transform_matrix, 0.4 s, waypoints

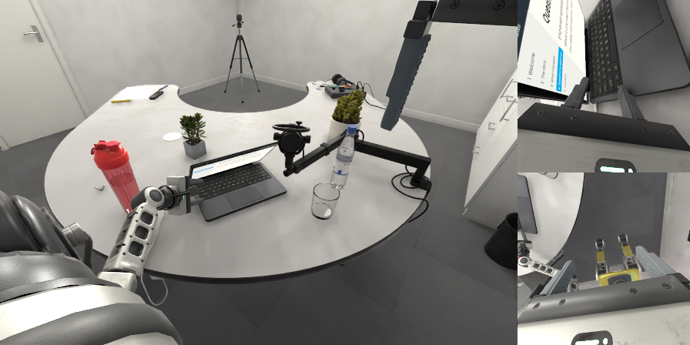R 338 26 483, 0 0 -100, 0 -100 0, 110. L 426 574 51, 84 19 -51, -42 -38 -83, 54. Camera 104 52 571, 61 51 -61, 64 -77 0
right matrix: 1.000 0.000 0.003 0.338 0.000 -1.000 0.004 0.026 0.003 -0.004 -1.000 0.483; gripper: 0.110
left matrix: 0.352 -0.419 0.837 0.426 -0.906 -0.376 0.193 0.574 0.233 -0.826 -0.512 0.051; gripper: 0.054

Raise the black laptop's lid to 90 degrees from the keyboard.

right matrix: 1.000 0.000 0.000 0.340 0.000 -1.000 0.001 0.028 0.000 -0.001 -1.000 0.483
left matrix: 0.324 -0.522 0.789 0.433 -0.928 -0.336 0.159 0.575 0.182 -0.784 -0.593 0.051; gripper: 0.080
